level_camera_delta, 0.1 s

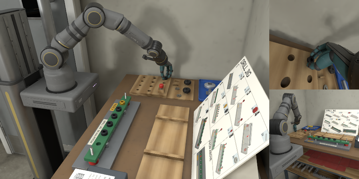R 153 503 1063, 0 100 0, 73 0 68, 23, tips 13 21 104, 20 57 105, 5 56 105. Base. Camera 534, -2 48 88, 100 4 0

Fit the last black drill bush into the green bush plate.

R500500500500500500492t500503500i500496500m500495500 B500500500
